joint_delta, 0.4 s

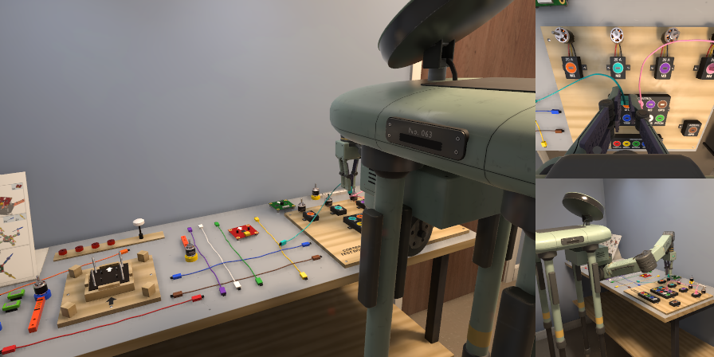R joints 79 105 -73 108 -70 101 -146, 637 -165 129, 0 0 -100, -1 -100 0, 12. Torso joints 592. Base. Camera -332 513 539, 88 -35 -31, -38 -92 -5

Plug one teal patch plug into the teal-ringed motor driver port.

R422489452437462480500495 B500500500
